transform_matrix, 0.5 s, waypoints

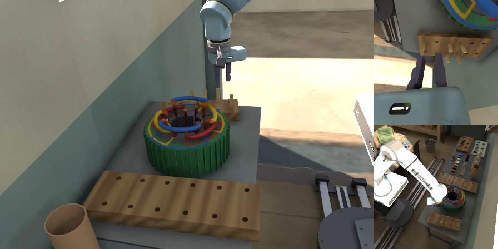R 608 22 168, 0 0 -100, 91 42 0, 22. Base. Camera 471 864 561, 24 -80 -55, -97 -24 -8
matrix: -0.418 0.909 0.002 0.608 0.909 0.418 0.000 0.022 -0.001 0.002 -1.000 0.168; gripper: 0.022
base: 0.000 0.000 0.000

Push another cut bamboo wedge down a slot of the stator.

matrix: -0.163 0.987 0.005 0.586 0.987 0.163 0.001 -0.014 0.000 0.005 -1.000 0.124
base: 0.000 0.001 0.000
